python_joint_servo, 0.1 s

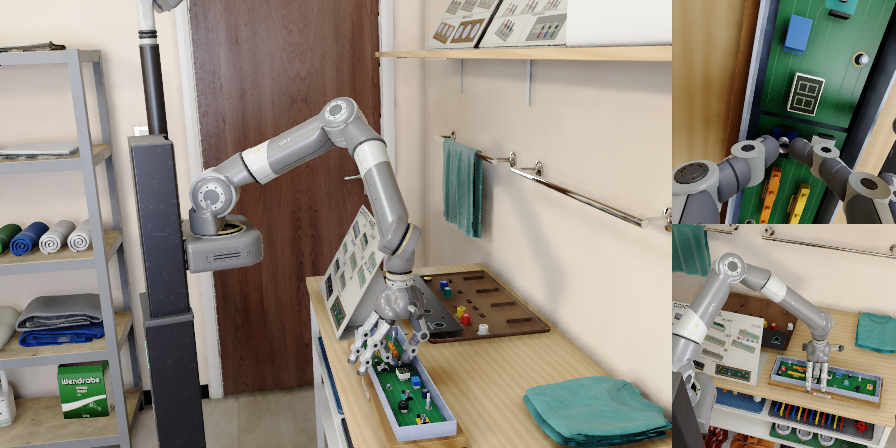R joints 19 60 -51 99 41 61 69, 377 -466 62, -1 0 -100, -100 1 1, 8, tips 0 -16 175, 30 103 172, 0 15 178, -30 103 172. Torso joints 823. Base. Camera -190 -1717 738, 31 92 -26, 94 -33 -4
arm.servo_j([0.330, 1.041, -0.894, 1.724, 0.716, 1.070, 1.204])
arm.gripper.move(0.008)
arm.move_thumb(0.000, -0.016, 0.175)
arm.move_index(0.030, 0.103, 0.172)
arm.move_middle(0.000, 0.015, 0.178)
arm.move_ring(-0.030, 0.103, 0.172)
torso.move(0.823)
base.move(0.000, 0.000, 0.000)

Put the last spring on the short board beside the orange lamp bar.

arm.servo_j([0.330, 1.040, -0.894, 1.726, 0.718, 1.069, 1.203])
arm.gripper.move(0.000)
arm.move_thumb(0.000, -0.012, 0.174)
arm.move_middle(0.000, 0.008, 0.176)
arm.move_ring(-0.030, 0.104, 0.172)
base.move(0.000, 0.000, -0.001)
